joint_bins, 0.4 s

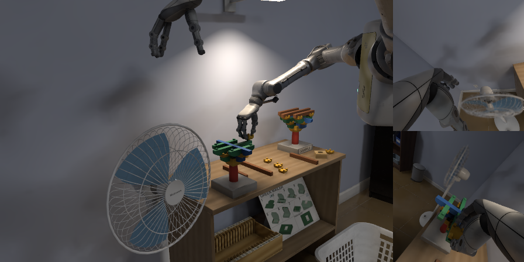R joints 41 82 -64 121 81 -32 -8, 537 -319 237, -1 3 -100, 58 82 2, 29, tips 15 27 134, 26 72 135, 7 73 135, -11 47 60. L joints -49 136 70 116 92 -63 63, 600 270 629, 0 0 -100, -100 0 0, 104, tips 9 10 133, 25 -112 135, 6 -113 135, -11 -113 131. Torso joints 888. Base. Camera 272 1029 629, 35 -90 -26, -94 -35 -5

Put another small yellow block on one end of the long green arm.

126 126 127 126 126 129 128 35 128 128 128 128 128 128 128 128 128 128 128 128 128 128 128 128 128 128 128 255 128 128 128 128 128 128 128 128 128 128 128 128 128 128 128 128
